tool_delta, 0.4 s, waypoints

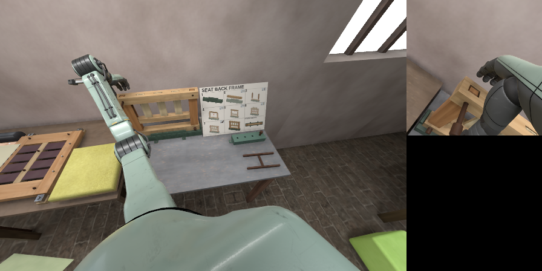R -458 437 639, -1 100 8, -17 -8 98, 115, tips 19 -25 141, 27 135 143, 6 135 145, -16 136 140. Base. Head -40 50. Camera 833, 0 77 64, 100 0 0

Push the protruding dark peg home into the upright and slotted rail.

R500500516500500500500t500505503i500495503m500495502r500498501 B500500500 E501500
